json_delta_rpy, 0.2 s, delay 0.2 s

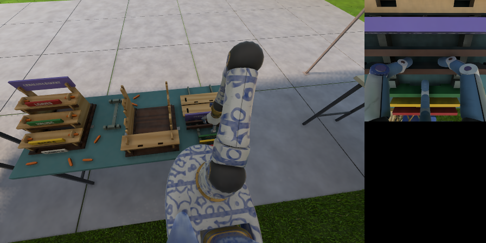R 386 -103 44, 11 0 -99, -49 -87 -5, 59, tips 0 -38 147, 33 19 146, -33 19 147. Base. Head -7 60. Camera -62 143 845, 53 -6 -85, -12 -99 -1

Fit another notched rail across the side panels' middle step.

{"arm": {"grip": 0.35, "thumb": {"thumb_x": 0.0, "thumb_y": 3.9, "thumb_z": 0.2}, "index": {"index_x": -3.3, "index_y": -2.1, "index_z": -0.1}, "middle": {"middle_x": 7.3, "middle_y": -3.6, "middle_z": 1.4}}}
